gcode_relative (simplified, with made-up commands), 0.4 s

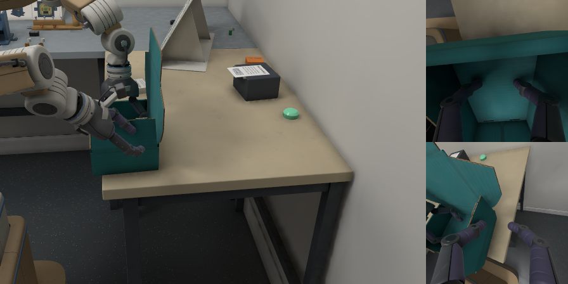R 496 -164 124, 62 40 -67, 26 -92 -31, 39, tips 0 -28 146, 0 28 147. L 469 45 19, -1 -17 -98, 100 -2 -1, 56, tips 0 38 146, 0 -35 146. Base. Camera 479 -1021 636, 18 84 -52, 98 -18 5

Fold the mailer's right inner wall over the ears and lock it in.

T1 G91 G1 X22.0 Y4.7 Z0.8 A-0.9 B0.0 C1.5 S60.5
T1 M100 (thumb) 0.0 -12.9 -1.3
T1 M100 (index) 0.0 7.7 -0.1
T2 G91 G1 X0.0 Y0.0 Z0.0 A0.0 B0.0 C0.0 S64.7
T2 M100 (thumb) 0.0 -2.2 -0.4
T2 M100 (index) 0.0 -0.9 -0.9
